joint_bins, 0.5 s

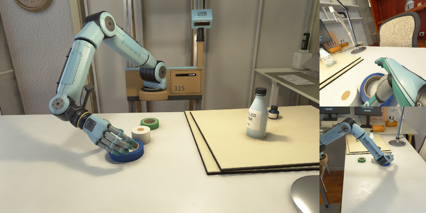R joints 35 50 13 90 66 69 -77, 834 -122 55, -22 79 -58, 91 38 18, 96, tips 15 -24 116, 21 118 117, 4 118 118, -12 119 115, -29 116 94. Torso joints 622. Camera 1497 8 401, -94 -3 -34, -2 100 -3

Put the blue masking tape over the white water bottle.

128 134 129 127 128 125 123 255 128 128 128 128 128 128 128 128 128 128 128 128 128 128 128 128
